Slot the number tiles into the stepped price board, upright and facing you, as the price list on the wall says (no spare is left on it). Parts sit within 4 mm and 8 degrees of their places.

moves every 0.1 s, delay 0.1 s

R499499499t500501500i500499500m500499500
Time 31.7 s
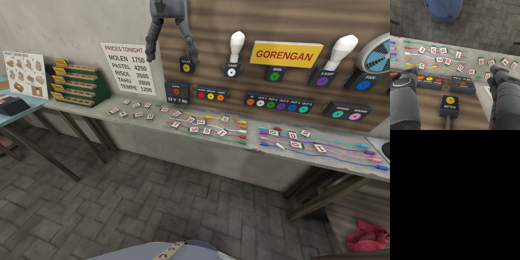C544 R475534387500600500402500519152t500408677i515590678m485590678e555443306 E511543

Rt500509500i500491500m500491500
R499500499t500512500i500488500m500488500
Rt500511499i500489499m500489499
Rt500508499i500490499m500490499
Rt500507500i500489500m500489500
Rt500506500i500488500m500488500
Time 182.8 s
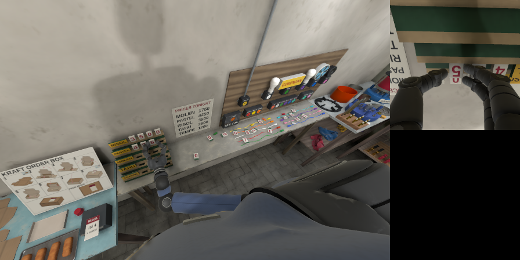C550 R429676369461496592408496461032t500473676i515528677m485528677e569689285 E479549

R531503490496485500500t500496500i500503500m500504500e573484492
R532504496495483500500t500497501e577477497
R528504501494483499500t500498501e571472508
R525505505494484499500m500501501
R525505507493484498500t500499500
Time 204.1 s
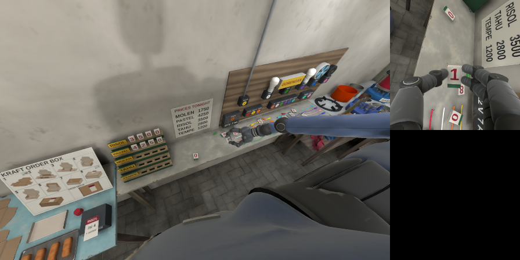C550 R558696396430567525468440573028t500474676i515524677m485525677e675569310 E479549

R439493475499511518500
R438492476499511517500
R438493476499512517500
R438493476498513517500
R439493476498512517500
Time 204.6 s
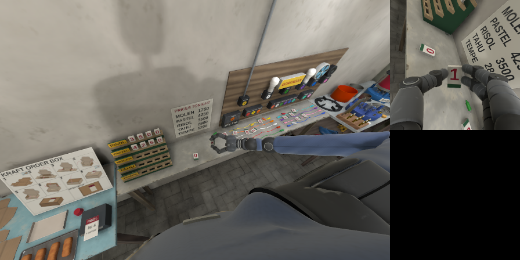C550 R525693384420545539503437578028t500474676i515524677m485525677e672590307 E479549

R441493476498512517500
R443493477498511516500e474566482
R446493478499511515500e470564482
R449492480499510514500
R451494479498510513500
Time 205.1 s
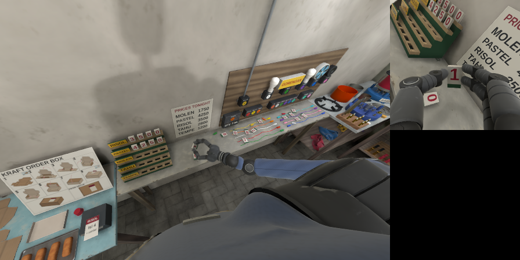C550 R495689373420524555537447576028t500474676i515524677m485525677e660626298 E479549

R452493481498509513500
R453493481498509512500
R455494482497509512500
R455494483497509512500e449551469
R455493483498509511500e446547469
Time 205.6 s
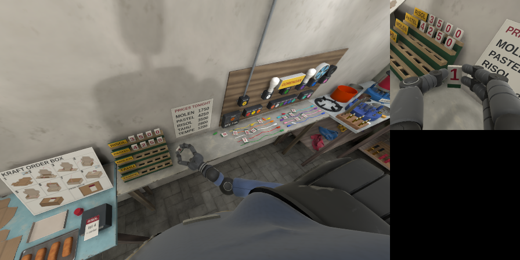C550 R470685363427509567560462570028t500474676i515524677m485525677e637659281 E479549

R455493484498509511500e442544467
R455494484497509511500e439539465
R455494483497509511500e436535465
R455494484497509511500e434531466
R455494486497509511500e432527467
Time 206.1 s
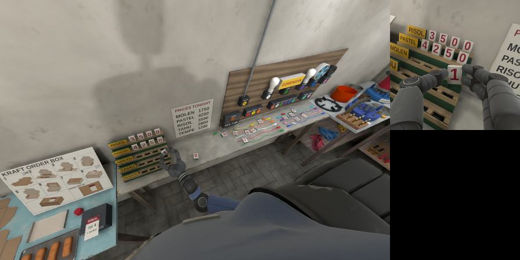C550 R447682356438498578577480560028t500474676i515524677m485525677e605682264 E479549

R454495487498509510500e429522468
R453496488498510510500e427517469
R452496489497510510500e425512470
R453497492497509510500e428507474
R456499496497508509500e432503479
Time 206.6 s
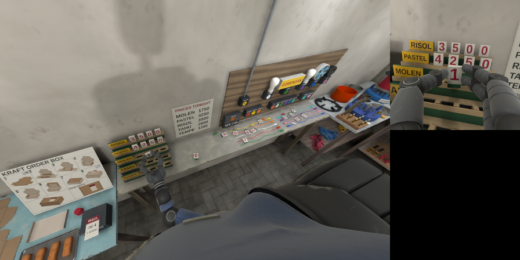C550 R423680350454491588589499546028t500474676i515524677m485525677e567693247 E479549

R464501500498506507500e445501487
R477502504499504504500e466500496
R489502506
R495501505
R498500503
